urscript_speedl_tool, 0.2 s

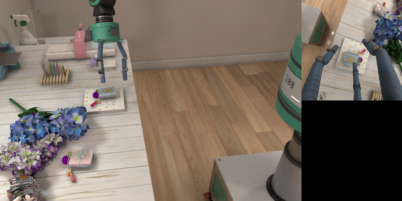R -149 536 876, 8 87 -49, -35 -44 -83, 92. Camera 1392, 0 59 81, 100 0 0

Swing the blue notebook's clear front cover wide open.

speedl(in_tool([0.053, 0.092, 0.046, 0.00, 0.00, 0.00]), a=5)
rq_move(73)
